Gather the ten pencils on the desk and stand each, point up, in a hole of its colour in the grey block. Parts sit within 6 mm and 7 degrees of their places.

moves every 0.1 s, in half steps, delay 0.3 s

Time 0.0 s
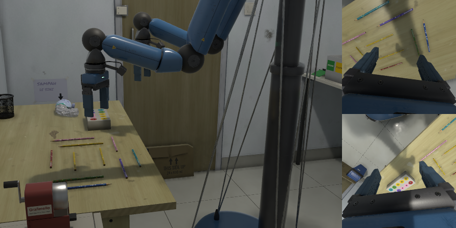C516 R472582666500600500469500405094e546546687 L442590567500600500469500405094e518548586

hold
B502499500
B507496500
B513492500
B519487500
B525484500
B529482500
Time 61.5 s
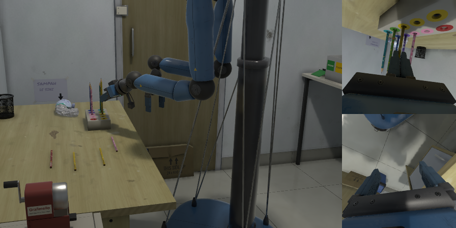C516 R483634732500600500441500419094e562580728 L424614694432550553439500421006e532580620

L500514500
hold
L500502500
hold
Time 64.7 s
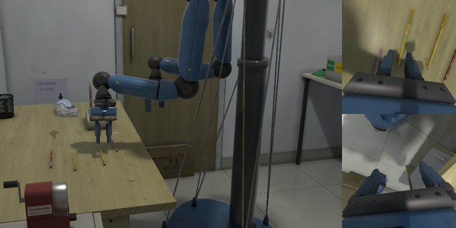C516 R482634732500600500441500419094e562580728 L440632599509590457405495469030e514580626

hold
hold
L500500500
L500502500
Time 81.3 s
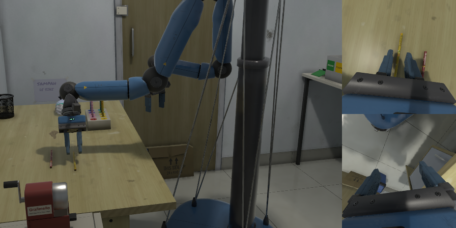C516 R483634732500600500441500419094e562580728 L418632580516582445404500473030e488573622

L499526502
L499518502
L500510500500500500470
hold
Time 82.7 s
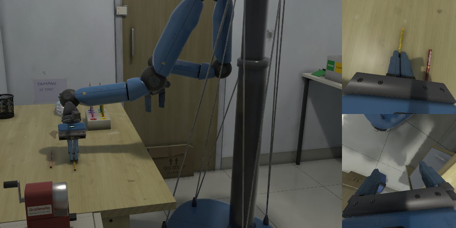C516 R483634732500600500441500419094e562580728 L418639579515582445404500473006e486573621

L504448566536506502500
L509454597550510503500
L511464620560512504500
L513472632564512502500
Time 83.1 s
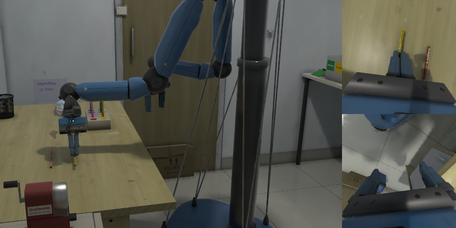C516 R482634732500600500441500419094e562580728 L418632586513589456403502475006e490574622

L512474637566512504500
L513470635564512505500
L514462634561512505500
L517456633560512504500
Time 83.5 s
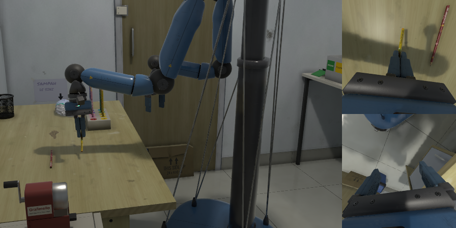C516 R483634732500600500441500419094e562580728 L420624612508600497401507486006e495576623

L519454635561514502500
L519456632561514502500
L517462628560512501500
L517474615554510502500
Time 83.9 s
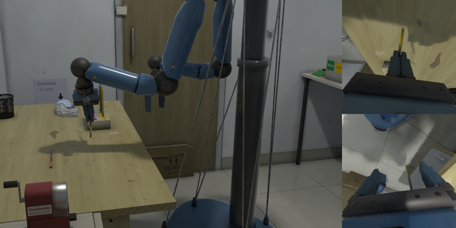C516 R483634732500600500441500419094e562580728 L423616641506591540400507499006e499577624

L514488597546508502500
L511500570534506500500
L506506545523504501500
L502506523
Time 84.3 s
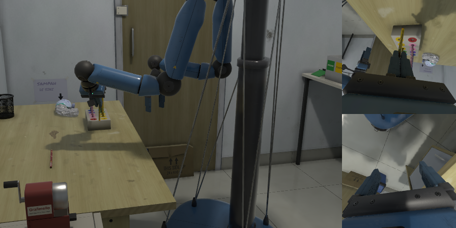C516 R482634732500600500441500419094e562580728 L427609668509568573401502511006e501578626

L500502506503500500500
hold
L500500500
hold
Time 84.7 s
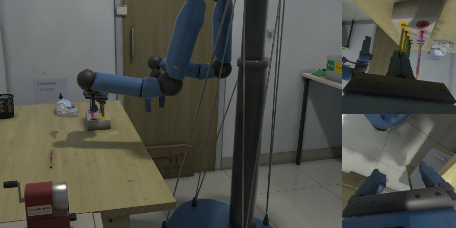C516 R482634732500600500441500419094e562580728 L428610676511557581401500513006e502578626

L500506500
L500510500
L500514500
L500518500
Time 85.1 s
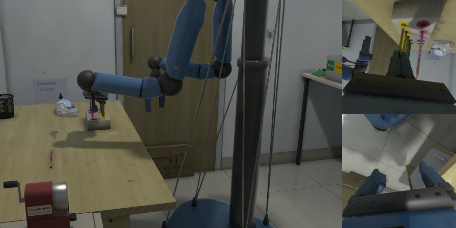C516 R483634732500600500441500419094e562580728 L428610676511557581401500513006e501578626

L500524500
L500528500
L500530500
L500528500
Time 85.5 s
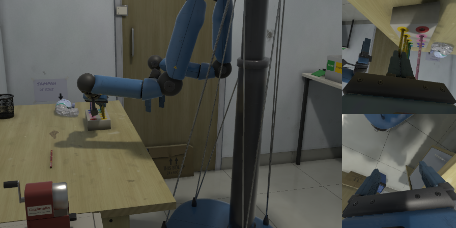C516 R483634732500600500441500419094e562580728 L428614676511557581401500513006e501578626

L501522498
L500514500
L500508500
hold
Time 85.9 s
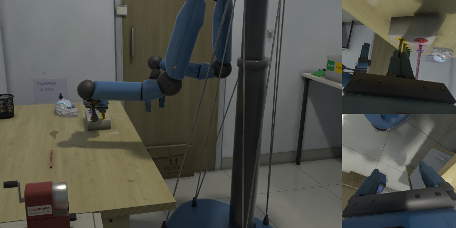C516 R482634732500600500441500419094e562580728 L428620676511557582401500514006e501578626

hold
hold
L500498500500500500516
hold
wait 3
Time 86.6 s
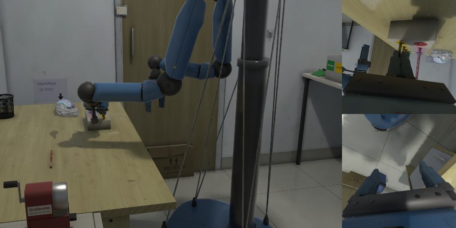C516 R483634732500600500441500419094e562580728 L428621676511557581401500513006e501578626

hold
L501498490
L497496473497500500500
L487502447484496500500
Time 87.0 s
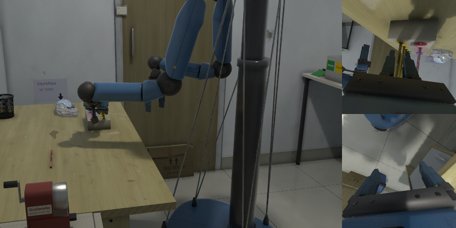C516 R483634732500600500441500419094e562580728 L428621676511557581401500513022e501578626

L473514418466492497500
L462530396450490494508
L454542382440488493500
L449546372437488493500
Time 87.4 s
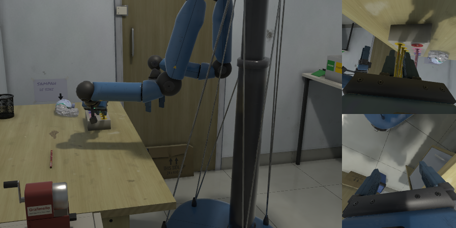C516 R483634732500600500441500419094e562580728 L426622667510564576401502511022e499577625

L447540368436488495500
L446530364433486495500
L445518361433486495500
L445508361432486497500
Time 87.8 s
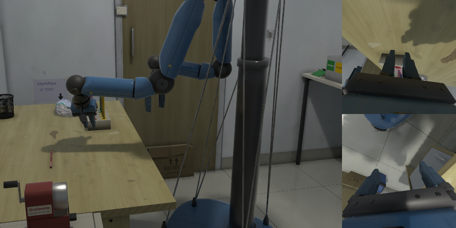C516 R483634732500600500441500419094e562580728 L416631641508590543400509500030e489574623

L445500361430486498500
L452494369433488498500
L460492384440490499500
L469492413452492501500
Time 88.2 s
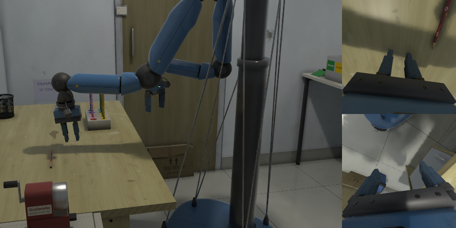C516 R483634732500600500441500419094e562580728 L404634610510599495402509484030e476567621

L480492443465494501500
L491494471479498500500
L496498489490500499500
hold
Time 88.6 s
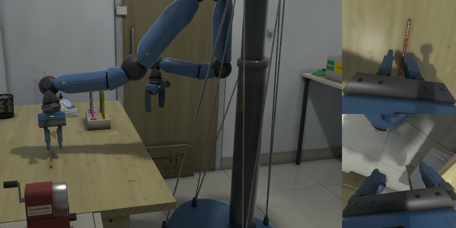C516 R482634732500600500441500419094e562580728 L397633588513590458403502474030e465560620

hold
hold
hold
L502510501
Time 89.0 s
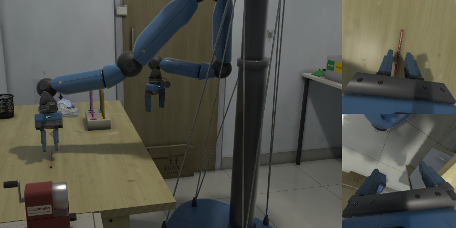C516 R483634732500600500441500419094e562580728 L396632585514587452404500473030e464559620

L502522501
L500526500500500503500
L498524499
L500518500
L500508500500500500470
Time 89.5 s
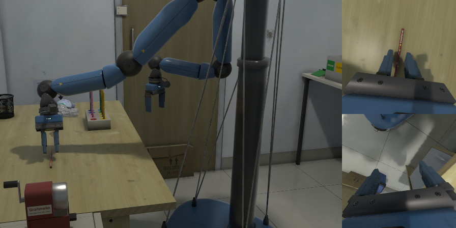C516 R483634732500600500441500419094e562580728 L396636585513587452404500473030e463558620

L500506500
hold
hold
L500500500
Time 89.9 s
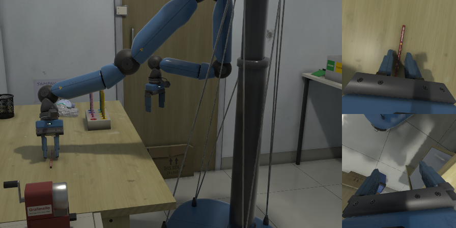C516 R482634732500600500441500419094e562580728 L396639585513587452404499473028e461556620

hold
hold
hold
hold
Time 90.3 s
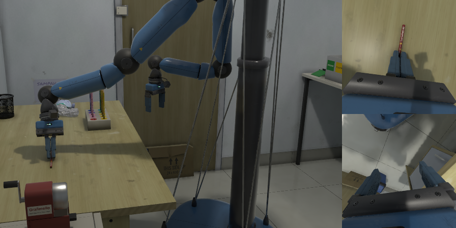C516 R483634732500600500441500419094e562580728 L396639585513587452404499473006e461556620

L500484506506500500500
L501466517513502498500
L509452545527504499500
L516446574543508500500
L522452603555510500500
L528462627567512502500
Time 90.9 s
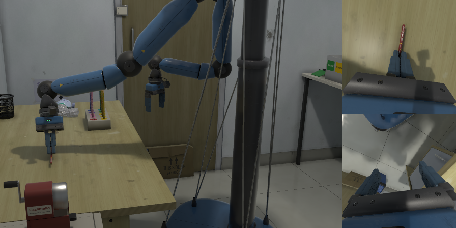C516 R482634732500600500441500419094e562580728 L396633590512592462403503475006e467561620

L532466638572514502500
L533462639574514503500
L535454641573512504500
L536448639570512505500
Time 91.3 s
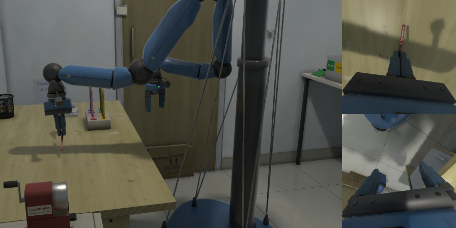C516 R483634732500600500441500419094e562580728 L402624616509599506401510487006e476568621

L537446638570514505500
L539448636570514505500
L537464626566512504500
L531480611558510503500
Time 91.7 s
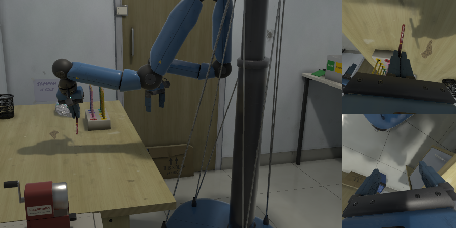C516 R483634732500600500441500419094e562580728 L410613646508584554400508503006e484572622

L522496582543506502500
L514506551527504502500
L508506528516502500500
hold
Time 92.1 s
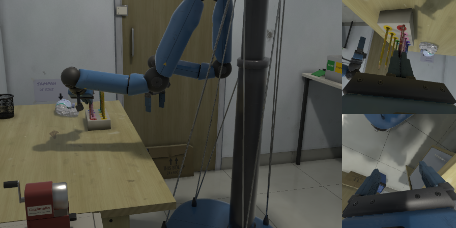C516 R483634732500600500441500419094e562580728 L416608670511555583401501513006e489574624

hold
hold
L498506499
L498512499499500502500
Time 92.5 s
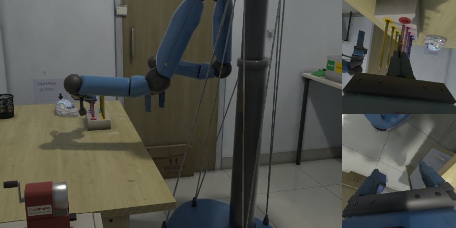C516 R483634732500600500441500419094e562580728 L417608673512549586401500514006e490574625

L498514499
L501518498
L500524500
L500528500
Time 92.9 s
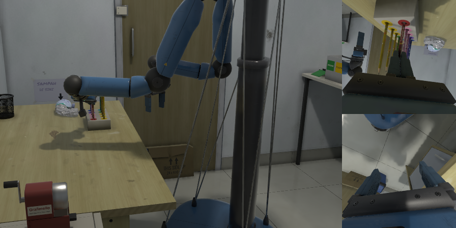C516 R483634732500600500441500419094e562580728 L417611673512550586401500514006e490574625

L500528500
L500528500
L500522500
L500516500
